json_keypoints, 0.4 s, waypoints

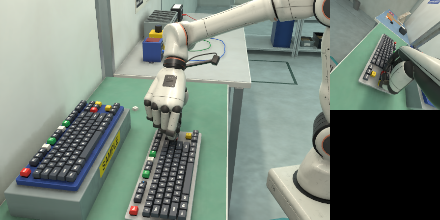R 493 -119 30, 2 5 -100, 44 90 5, 2, tips 24 49 155, 26 81 157, 9 64 89, -15 61 79, -31 60 72. Camera 680 687 564, -17 -86 -47, -98 20 0
{"arm": {"points": [490.6, -124.6, 149.5, 488.6, -128.8, 29.1, 498.3, -109.1, 30.2], "thumb": [24.2, 49.2, 154.8], "index": [26.2, 80.8, 157.1], "middle": [9.3, 64.1, 89.4], "ring": [-14.6, 60.7, 79.1], "little": [-31.2, 59.6, 72.0]}}

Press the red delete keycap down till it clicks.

{"arm": {"points": [493.5, -125.9, 153.1, 486.2, -136.1, 32.9, 498.5, -111.3, 33.3], "thumb": [25.1, 46.2, 154.8], "index": [25.1, 86.7, 157.0], "middle": [9.3, 62.8, 98.0], "ring": [-14.6, 58.7, 85.1], "little": [-31.4, 57.3, 76.2]}}
